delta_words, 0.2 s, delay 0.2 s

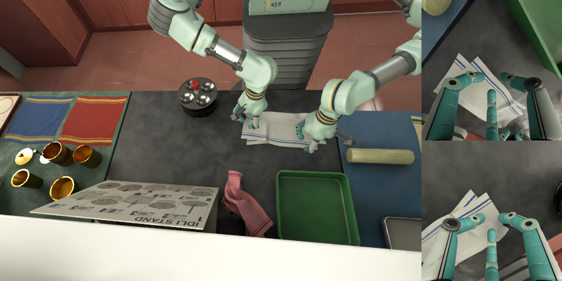R 57 696 419, -10 99 -4, -27 1 96, 28, tips 0 -22 146, 19 11 147, -19 11 146. L 248 694 320, -6 100 -3, -29 -4 -95, 32, tips 0 24 147, 21 -12 146, -21 -12 146. Base. Camera 751, -11 89 44, 99 12 0

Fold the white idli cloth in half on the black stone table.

R left 16 down 1 near 5 tipaway 4 ccw 1 tipleft 2 open 2t500499500i501501501m499501500 L right 13 down 1 near 3 tipnear 6 ccw 8 tipright 2 open 1t500500500i501500500m499500500 B500500500
